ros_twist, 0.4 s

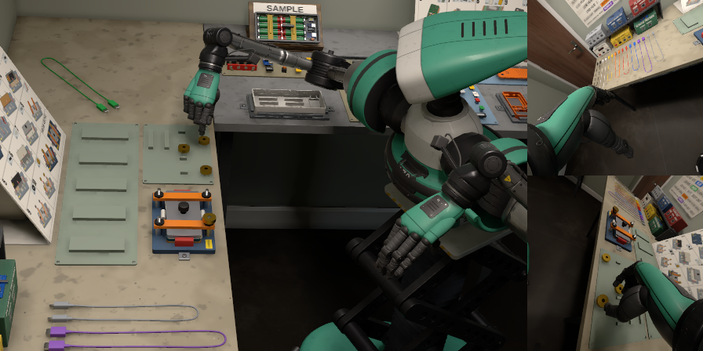R 413 -460 59, 1 0 -100, 68 73 1, 22, tips 15 21 124, 15 73 125, 7 43 74, -10 41 66, -21 39 60. L 399 327 258, 0 -1 -100, -100 1 0, 96, tips 15 12 123, 21 -106 124, 4 -106 125, -13 -107 122, -28 -104 102. Base. Camera 1270 1199 1247, -43 -69 -58, -88 47 10

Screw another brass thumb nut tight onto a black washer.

right_twist: {linear: {x: -0.006, y: -0.009, z: -0.040}, angular: {x: 0.00, y: 0.00, z: 0.02}}
right_gripper: {position: 0.022}
right_thumb: {thumb_x: 0.000, thumb_y: 0.000, thumb_z: 0.000}
right_index: {index_x: 0.000, index_y: 0.000, index_z: 0.000}
right_middle: {middle_x: 0.000, middle_y: 0.000, middle_z: 0.000}
right_ring: {ring_x: 0.000, ring_y: 0.000, ring_z: 0.000}
right_little: {little_x: 0.000, little_y: 0.000, little_z: 0.000}
left_twist: {linear: {x: 0.000, y: 0.000, z: 0.000}, angular: {x: 0.00, y: 0.00, z: 0.00}}
left_gripper: {position: 0.096}
left_thumb: {thumb_x: 0.000, thumb_y: 0.000, thumb_z: 0.000}
left_index: {index_x: 0.000, index_y: 0.000, index_z: 0.000}
left_middle: {middle_x: 0.000, middle_y: 0.000, middle_z: 0.000}
left_ring: {ring_x: 0.000, ring_y: 0.000, ring_z: 0.000}
left_little: {little_x: 0.000, little_y: 0.000, little_z: 0.000}
cmd_vel: {linear: {x: 0.000, y: 0.000}, angular: {z: 0.000}}
